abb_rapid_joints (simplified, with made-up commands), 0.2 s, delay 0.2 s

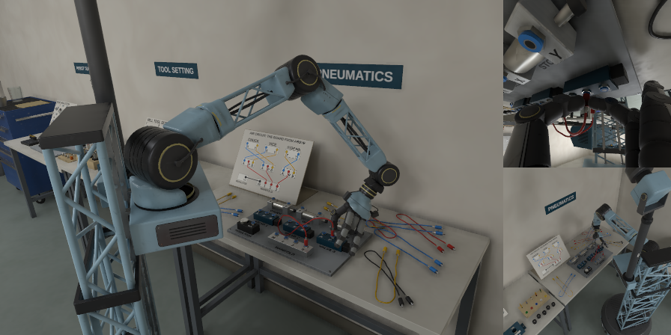R joints -28 72 -24 80 -146 -77 -95, 622 182 62, -64 5 -76, -9 -100 1, 4, tips 0 -16 159, 30 106 172, 0 12 161, -30 95 176. Torso joints 662. Camera 58 -880 795, 23 90 -37, 96 -27 -6
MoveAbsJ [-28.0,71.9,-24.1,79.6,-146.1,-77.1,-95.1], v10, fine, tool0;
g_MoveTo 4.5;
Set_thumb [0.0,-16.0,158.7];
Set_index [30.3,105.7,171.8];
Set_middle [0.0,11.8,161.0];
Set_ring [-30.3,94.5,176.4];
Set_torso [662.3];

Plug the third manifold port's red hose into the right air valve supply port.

MoveAbsJ [-28.0,71.6,-24.1,79.5,-146.1,-77.3,-95.0], v20, fine, tool0;
g_MoveTo 7.5;
Set_thumb [0.0,-18.0,158.7];
Set_index [30.3,106.7,170.8];
Set_middle [0.0,13.3,161.0];
Set_ring [-30.3,94.2,176.5];
